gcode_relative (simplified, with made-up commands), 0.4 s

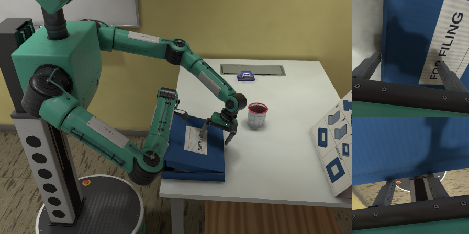R 403 19 85, -20 0 -98, 0 -100 0, 60. L 645 48 59, -38 -1 -93, -93 -1 38, 110. Base. Camera 590 -1124 1030, -8 80 -59, 100 8 -2

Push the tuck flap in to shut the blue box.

T1 G91 G1 X18.4 Y0.2 Z-11.7 A0.2 B-5.3 C0.0 S59.8
